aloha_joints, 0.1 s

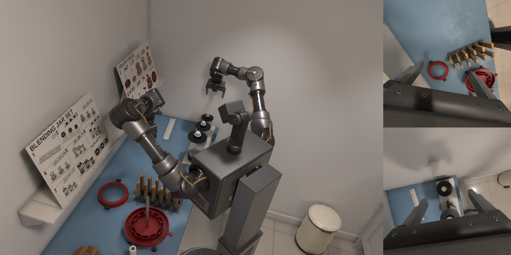R joints 129 35 -133 73 -80 15 -5, 622 -483 341, 20 -28 -94, -83 -56 0, 98. L joints 134 20 -117 108 -68 37 -98, 480 161 342, -1 0 -100, -100 5 1, 110. Torso joints 784. Base. Camera -523 870 1364, 56 -57 -60, -65 -75 10
[2.347, 0.351, -2.041, 1.884, -1.181, 0.639, -1.706, 1.00, 2.254, 0.608, -2.330, 1.274, -1.397, 0.265, -0.084, 0.89, 0.784, 0.000, 0.000, 0.000]

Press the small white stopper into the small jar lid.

[2.346, 0.350, -2.041, 1.884, -1.181, 0.638, -1.706, 1.00, 2.257, 0.598, -2.338, 1.261, -1.402, 0.280, -0.095, 1.00, 0.785, 0.000, 0.000, 0.000]
